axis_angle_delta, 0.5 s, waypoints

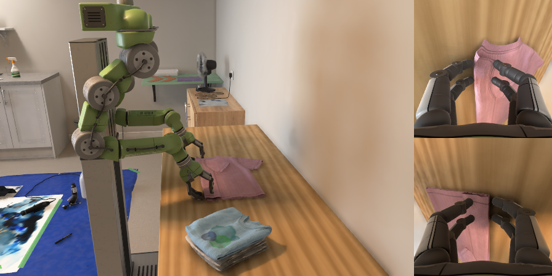R 303 -160 30, 50 0 -86, -86 1 -50, 34, tips 18 -25 146, 18 25 147, -18 25 147, -18 -25 147. L 306 203 31, 51 0 -86, 86 -1 51, 35, tips 19 25 147, 18 -25 147, -18 -25 146, -18 25 147. Base. Camera 168 -1335 688, 11 93 -34, 99 -12 -1

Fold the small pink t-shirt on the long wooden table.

right position: 0.2 0.0 5.0; rotation: -0.06 1.00 0.00 7.4; thumb: 0.0 0.0 0.0; index: 0.0 0.1 0.0; middle: 0.0 0.0 0.0; ring: 0.0 0.0 0.0
left position: 0.3 0.0 5.0; rotation: 0.02 1.00 0.00 7.5; gripper: 3.5; thumb: 0.0 0.0 0.0; index: 0.0 0.0 0.0; middle: 0.0 0.0 0.0; ring: 0.0 0.1 0.0
